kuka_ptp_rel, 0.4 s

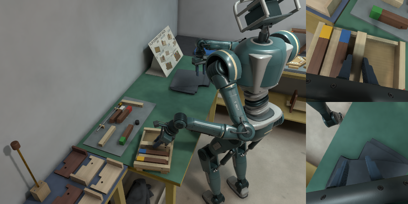R joints 66 10 -72 83 -104 103 -102, 428 8 141, -19 3 -98, 14 99 0, 40. L joints -45 -1 72 127 -135 69 -3, 78 576 78, 36 44 -82, 77 -64 0, 24. Torso joints 423. Base. Camera -663 980 989, 70 -38 -60, -50 -87 -3

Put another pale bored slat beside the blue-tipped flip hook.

R: PTP_REL {A1 0.02, A2 -0.10, A3 -0.03, A4 -0.12, A5 -0.01, A6 0.01, A7 -0.01}
L: PTP_REL {A1 0.88, A2 0.20, A3 -1.21, A4 -1.95, A5 -1.03, A6 -1.21, A7 -0.72}
L: GRIP(0.0)
